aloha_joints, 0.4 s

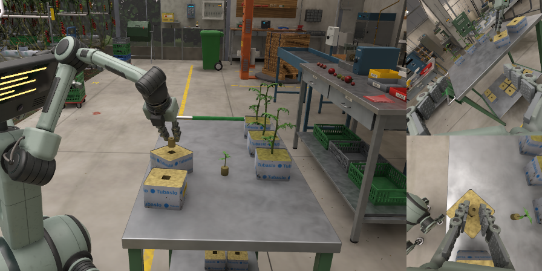R joints 147 -16 98 110 68 100 -118, 427 -398 1024, 51 32 -80, 53 -85 0, 22. L joints 75 60 -23 127 -70 62 -14, 428 81 1127, 41 -88 -25, -88 -30 -38, 116. Torso joints 207. Camera -174 -1134 1390, 66 66 -36, 71 -70 2
[1.316, 1.047, -0.406, 2.213, -1.217, 1.074, -0.245, 1.00, 2.567, -0.275, 1.713, 1.925, 1.185, 1.742, -2.056, 0.19, 0.207]

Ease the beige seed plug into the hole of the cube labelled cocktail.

[1.316, 1.047, -0.406, 2.213, -1.217, 1.074, -0.246, 1.00, 2.568, -0.273, 1.719, 1.926, 1.190, 1.744, -2.060, 0.19, 0.207]
